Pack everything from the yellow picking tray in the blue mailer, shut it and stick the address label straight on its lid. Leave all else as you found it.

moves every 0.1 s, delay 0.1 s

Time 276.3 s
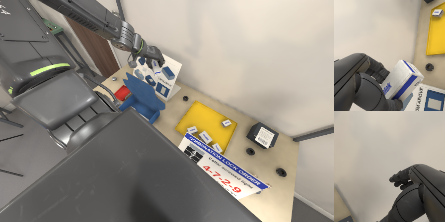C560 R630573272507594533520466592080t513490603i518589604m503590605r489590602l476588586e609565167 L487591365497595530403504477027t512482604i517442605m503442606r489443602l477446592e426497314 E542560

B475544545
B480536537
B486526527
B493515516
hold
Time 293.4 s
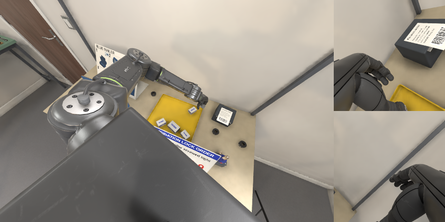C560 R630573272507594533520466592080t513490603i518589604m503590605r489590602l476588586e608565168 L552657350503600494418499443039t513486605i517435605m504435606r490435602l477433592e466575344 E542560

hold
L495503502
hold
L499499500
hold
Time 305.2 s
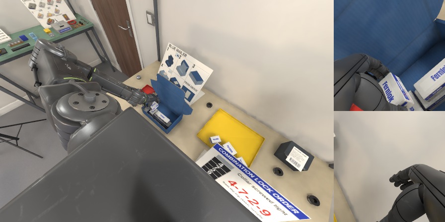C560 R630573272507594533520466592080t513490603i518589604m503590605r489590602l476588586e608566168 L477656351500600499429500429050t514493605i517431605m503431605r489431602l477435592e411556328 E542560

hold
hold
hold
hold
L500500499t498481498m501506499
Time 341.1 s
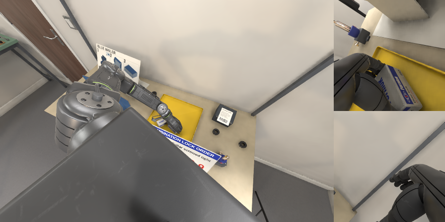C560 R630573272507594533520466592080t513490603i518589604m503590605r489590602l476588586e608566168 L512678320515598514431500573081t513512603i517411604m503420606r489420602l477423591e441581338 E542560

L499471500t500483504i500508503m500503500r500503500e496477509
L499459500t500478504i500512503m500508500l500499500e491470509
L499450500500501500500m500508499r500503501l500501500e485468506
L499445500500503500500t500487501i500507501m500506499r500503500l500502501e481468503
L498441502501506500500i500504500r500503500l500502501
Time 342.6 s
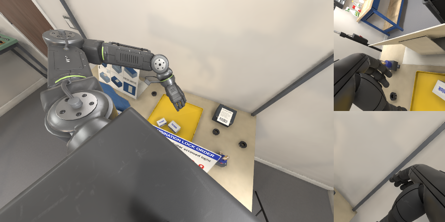C560 R630573272507594533520466592080t513490603i518589604m503590605r489590602l476588586e608566168 L510608326522597513460497591046t513493605i517428605m504442606r489438602l477438592e421551336 E542560

L497449505501510500500t500495500i500505500m500506500r500505500l500505500
L498463503501507500500t500495500i500505500m500506500r500505500l500505500
L499479501t500494500i500505500m500506500r500505500l500505500
L499491500500502500500t500494500i500505500m500506500r500505500l500505500
Lt500494500i500505500m500506500r500505500l500505500
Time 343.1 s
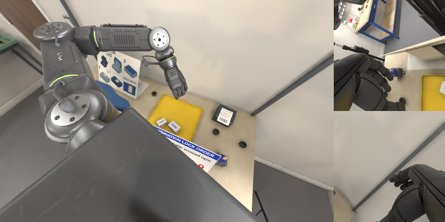C560 R630574272507594533520466592080t513490603i518589604m503590605r489590602l476588586e608566168 L509594327524596512468496595029t513485605i517436605m504451606r489446602l477446592e421548336 E542560

Lt500494500i500505500m500506500r500505500l500505500
L499499499t500494500i500505500m500506500r500505500l500505500
Lt500494500i501505500r500505500l500505500
Lt500494500i501505500m500502499r500505500l500505500
Lt500494500i500506500r500505500
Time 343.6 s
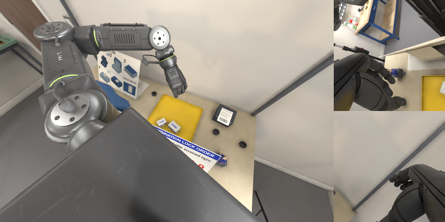C560 R630573272507594533520466592080t513490603i518589604m503590605r489590602l476588586e608566168 L509593327524597511469496595013t513476605i518444605m504459606r489454602l476454592e421548336 E542560

Lt500494500i500506500r500504500
Lt500494500i500506500
Lt500494500i500506500
L499500499t500499500i500501500m500494501r500495500l500497500
L499507499500504500500t500507500i500494500m500490500r500490500l500490500
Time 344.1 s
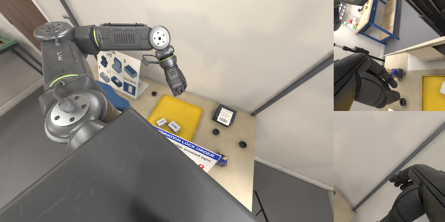C560 R630573272507594533520466592080t513490603i518589604m503590605r489590602l476588586e608566168 L509593327524597511469496595001t513468605i518452606m503457605r489457602l477455592e421548336 E542560

L500517498500508500500t499513500i500488500m500487500r500486500l500486500
L500529497500514501500t500517500i500484500m500485500r500485500l500485500
L501539496500519501500t500518500i500483500m500484501r500484500l500482500
L501544496500522501500t500519500i500482500m500482501r500482500l499482500
L501546496499522501500t500514500i500486500m500482500r500486501l500486499
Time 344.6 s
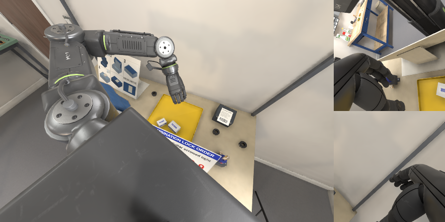C560 R630573272507594533520466592080t513490603i518589604m503590605r489590602l476588586e608566168 L510606326524597506489497599047t513491605i518429606m503434606r489433603l476430592e427550340 E542560

L501547496500523501500r500488500l501493498
L500547495500523502500l501495498e531513512
L500547495500523501500e532514511
L501547495500522501500
L501547496500522501500
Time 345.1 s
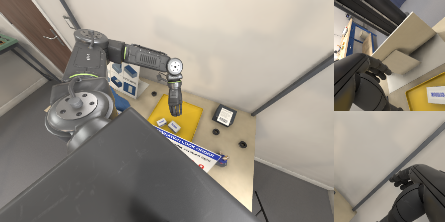C560 R630573272507594533520466592080t513490603i518589604m503590605r489590602l476588586e608566168 L510626324523597497523498597066t513500605i518421606m503422606r489421603l477422591e440557344 E542560

L501547496500523501500
L501546495500523501500e537519505
L501546495500523501500e540515504
L501546495500523501500e542515502
L501546496501523501500
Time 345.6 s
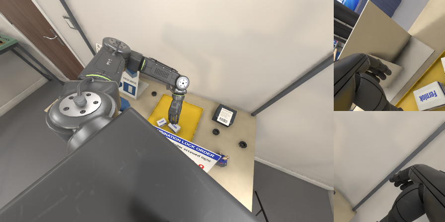C560 R630573272507594533520466592080t513490603i518589604m503590605r489590602l476588586e608566168 L511647322519598488554500584066t513500605i518421606m503422606r489421603l477422590e455565346 E542560

L501541496501520501500
L500534497501517501500
L500522497500511501500
L499511498
hold
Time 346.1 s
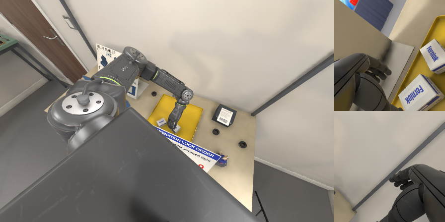C560 R630574272507594533520466592080t513490603i518589604m503590605r489590602l476588586e608566168 L511660321514598485571501570066t513500605i518421606m503422606r489421603l477422590e466572345 E542560

hold
hold
L499507500
L499516500
L499526500
L499532500e513517492
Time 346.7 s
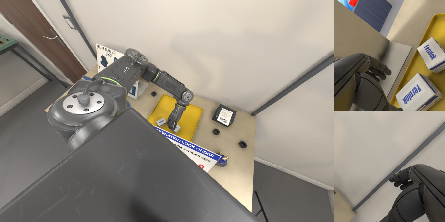C560 R630574272507594533520466592080t513490603i518589604m503590605r489590602l476588586e608566168 L511665321514598485571501570066t513500605i518421606m503422606r489421603l477422590e467575344 E542560

L499533500
L499530499501500499500
L499524499
L499516499
L499509500
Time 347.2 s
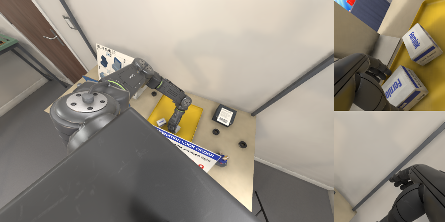C560 R630574272507594533520466592080t513490603i518589604m503590605r489590602l476588586e608566168 L511676321514598485571500570066t513500605i518421606m503422606r489421603l477422590e471582340 E542560

hold
hold
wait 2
Lt500497500i500503500m500505500r500504500l500506501
hold
Lm500505500r500504500l500505501
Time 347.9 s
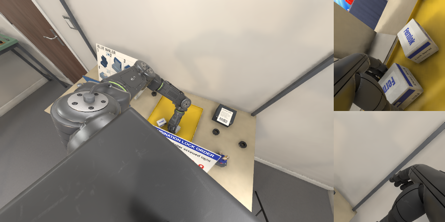C560 R630574272507594533520466592080t513490603i518589604m503590605r489590602l476588586e608566168 L511678321515598485571500570062t513498605i518423606m503424606r489423603l477426592e472582340 E542560

Lt500498500i500503500m500505500r500504500l499501499
Lt500498500m500505500r500504500l499499499
Li500503500m500505500r500504500l499494498
Lt500498500i500503500m500505500r500505500
Lt500498500i500503500m500500499r500505500
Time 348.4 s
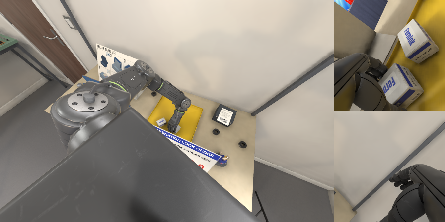C560 R630573272507594533520466592080t513490603i518589604m503590605r489590602l476588586e608566168 L511678322515598485571500570054t513495605i518427606m503430606r489429603l477430593e472582340 E542560

Lt500498500i500503500r500505500
Lt500498500i500504500m500499500r500500499
Lt500497499
Li500504499
Lt500496500i500500499
Lt500495500i500502500m500502500
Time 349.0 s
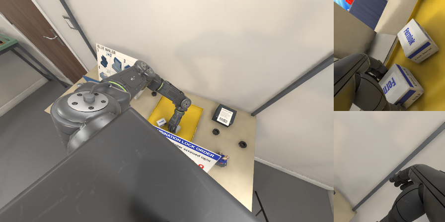C560 R630574272507594533520466592080t513490603i518589604m503590605r489590602l476588586e608566168 L511678322515598485571500570047t513491605i518431605m503431606r489431602l477427592e472582340 E542560

Lt500486499i500507500m500504499r500502500
Lt501478497i499513499m500506499r500503500l500498500
Lt501476496i499513498m500506499r500504500
Lt502475495i500515498m500508499
hold
Ll500501500
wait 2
L498493499
